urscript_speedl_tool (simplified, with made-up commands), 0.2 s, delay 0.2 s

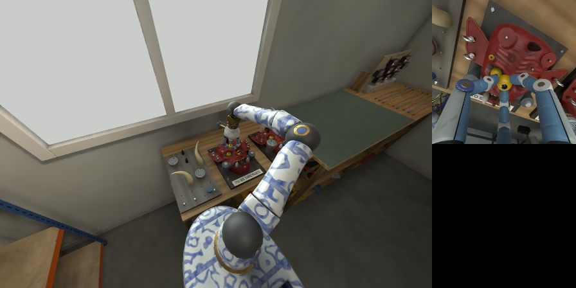R 87 627 589, -1 100 0, 93 1 38, 23, tips 0 -19 146, 17 10 146, -17 10 146. Base. Camera 1612, 0 72 69, 100 0 0

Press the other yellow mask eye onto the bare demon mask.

speedl(in_tool([-0.017, 0.096, 0.072, 0.03, 0.00, 0.04]), a=5)
rq_move(241)
set_thumb([0.000, 0.000, 0.000])
set_index([0.000, 0.000, 0.000])
set_middle([0.000, 0.000, 0.000])
set_base([0.000, 0.000, 0.00])
